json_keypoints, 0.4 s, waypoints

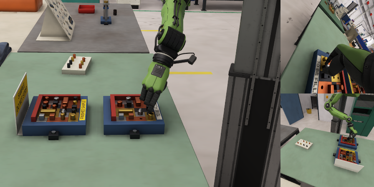R 297 -333 53, 0 -24 -97, 100 2 0, 5, tips 16 32 124, 17 59 126, 6 45 63, -10 43 56. Base. Camera 1334 -66 558, -88 -26 -39, -29 96 4
{"arm": {"points": [297.2, -304.4, 169.6, 285.0, -333.5, 53.1, 309.9, -333.0, 53.0], "thumb": [15.9, 31.7, 124.4], "index": [17.0, 58.5, 125.8], "middle": [6.4, 44.7, 62.8], "ring": [-9.9, 42.7, 55.8]}, "base": [0.0, 0.0, 0.000]}

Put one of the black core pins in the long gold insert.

{"arm": {"points": [297.1, -304.4, 170.8, 280.7, -333.8, 54.4, 314.3, -333.1, 54.3], "thumb": [15.2, 24.8, 124.7], "index": [15.6, 68.0, 125.8], "middle": [6.4, 44.7, 63.8], "ring": [-9.9, 42.2, 56.8]}}
